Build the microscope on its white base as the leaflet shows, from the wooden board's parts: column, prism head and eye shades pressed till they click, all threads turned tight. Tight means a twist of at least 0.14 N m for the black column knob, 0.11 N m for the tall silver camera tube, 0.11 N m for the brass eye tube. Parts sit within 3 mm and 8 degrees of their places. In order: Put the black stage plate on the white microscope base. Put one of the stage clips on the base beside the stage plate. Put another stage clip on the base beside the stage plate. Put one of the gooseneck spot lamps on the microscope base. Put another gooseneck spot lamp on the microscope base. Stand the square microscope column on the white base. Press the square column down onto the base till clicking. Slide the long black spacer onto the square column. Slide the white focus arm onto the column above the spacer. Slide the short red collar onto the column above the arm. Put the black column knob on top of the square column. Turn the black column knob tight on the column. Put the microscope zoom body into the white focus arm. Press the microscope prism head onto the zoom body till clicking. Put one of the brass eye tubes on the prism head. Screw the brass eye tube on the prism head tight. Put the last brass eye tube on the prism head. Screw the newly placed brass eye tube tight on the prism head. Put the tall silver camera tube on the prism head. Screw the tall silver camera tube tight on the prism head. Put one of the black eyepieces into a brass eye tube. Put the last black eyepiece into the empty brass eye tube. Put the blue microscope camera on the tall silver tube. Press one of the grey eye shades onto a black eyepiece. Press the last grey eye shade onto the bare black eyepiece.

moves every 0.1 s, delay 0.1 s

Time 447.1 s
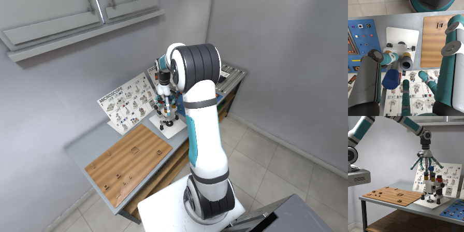C549 R486656409501600502401501513069t500457647i612464630m525534647r475534647l388464630e511548322

R501458475i501500499
R502463472
R502472474499500501500m501501500
R501483480
R501492486
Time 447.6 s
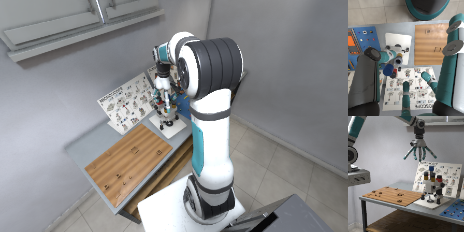C549 R487638397500600501401500513080t500452647i613464629m528539647r472539647l387464629e515539307

R501497493499500500500
hold
hold
hold
hold
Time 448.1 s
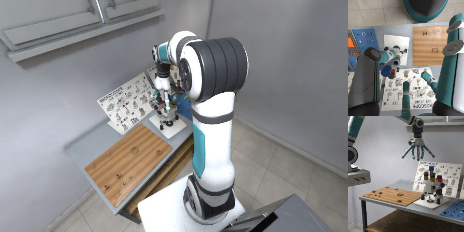C549 R487637395500600500401500513080t500452647i613464629m528539647r472539647l387464629e516538304

hold
R501499499
hold
hold
hold
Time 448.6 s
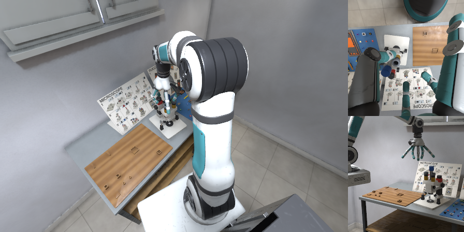C549 R487637395500600500401500513080t500452647i613464629m528539647r472539647l387464629e516538304

done
